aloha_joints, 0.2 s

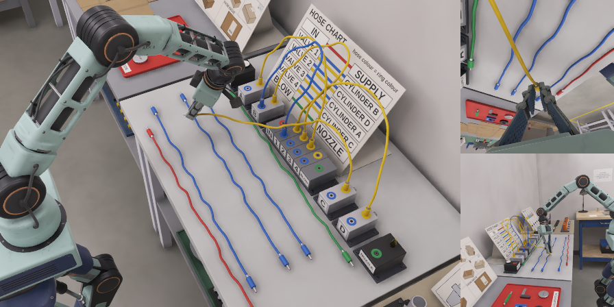R joints -12 43 0 87 29 62 38, 519 227 83, -21 40 -89, -70 -70 -15, 12. Torso joints 376. Base. Camera 149 -757 1121, 29 58 -76, 90 -44 0
[-0.202, 0.748, 0.005, 1.519, 0.514, 1.075, 0.660, 0.09, 0.376, 0.000, 0.000, 0.000]

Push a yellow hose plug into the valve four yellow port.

[-0.219, 0.669, -0.027, 1.574, 0.428, 1.001, 0.595, 0.00, 0.376, 0.000, 0.000, 0.000]
